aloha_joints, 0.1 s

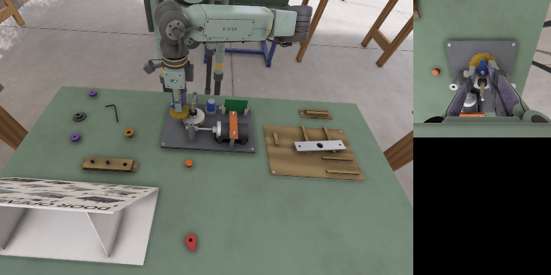R joints -56 106 67 130 62 97 21, 539 -79 947, -1 0 -100, -98 19 1, 23. Torso joints 606. Base. Camera 1026 -79 1411, -59 12 -80, 14 99 4
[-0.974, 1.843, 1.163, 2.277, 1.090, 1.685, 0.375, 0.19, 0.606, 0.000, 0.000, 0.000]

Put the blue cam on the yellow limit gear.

[-0.974, 1.837, 1.176, 2.286, 1.103, 1.677, 0.373, 0.12, 0.606, 0.000, 0.000, 0.000]
